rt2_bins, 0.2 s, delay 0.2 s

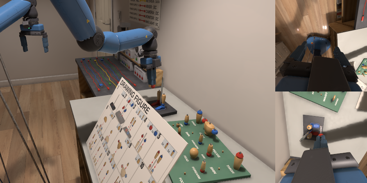R 413 -575 943, -13 -11 -98, -68 73 1, 5. L 512 14 1061, 0 0 -100, 0 -100 0, 94. Base. Camera -553 -503 1325, 91 0 -41, 1 -100 3

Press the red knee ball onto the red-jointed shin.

0 139 119 124 129 129 140 254 128 128 128 128 128 128 0 128 128 128
